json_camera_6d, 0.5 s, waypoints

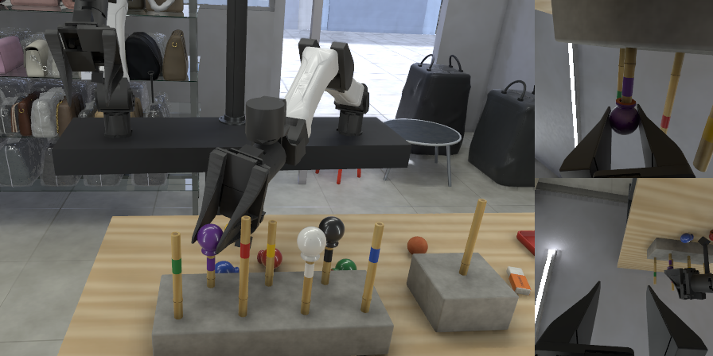R -307 -135 797, 10 88 -47, 99 -3 17, 58. L -76 82 606, -37 43 -83, 91 34 -23, 33. Camera 1252, 5 -91 -41
{"right": {"position": [-0.307, -0.135, 0.797], "rotation": [-0.135, 0.480, 0.867, 0.985, -0.026, 0.168], "gripper": 0.058}, "left": {"position": [-0.076, 0.082, 0.606], "rotation": [-0.186, 0.836, 0.517, 0.910, 0.344, -0.229], "gripper": 0.033}}

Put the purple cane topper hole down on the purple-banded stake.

{"right": {"position": [-0.307, -0.135, 0.797], "rotation": [-0.136, 0.479, 0.867, 0.985, -0.026, 0.169], "gripper": 0.058}, "left": {"position": [-0.076, 0.082, 0.606], "rotation": [-0.186, 0.836, 0.517, 0.910, 0.344, -0.229], "gripper": 0.051}}
